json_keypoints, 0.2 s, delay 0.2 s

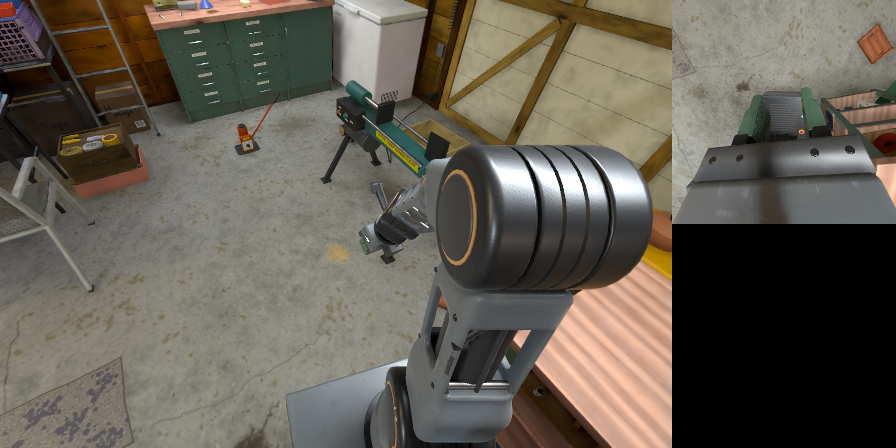R 424 -67 1037, 42 8 -91, 17 -99 0, 40. Base. Head -16 48. Camera 17 144 1604, 64 -18 -74, -27 -96 0
{"arm": {"points": [374.6, -76.4, 1145.8, 419.3, -37.5, 1037.2, 429.5, -97.1, 1036.9]}, "base": [0.0, 0.0, 0.000], "head": [-0.278, 0.838]}

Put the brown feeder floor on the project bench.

{"arm": {"points": [373.8, -76.2, 1146.1, 418.6, -37.3, 1037.4, 428.9, -96.9, 1037.2]}, "base": [92.3, 6.0, 0.138]}
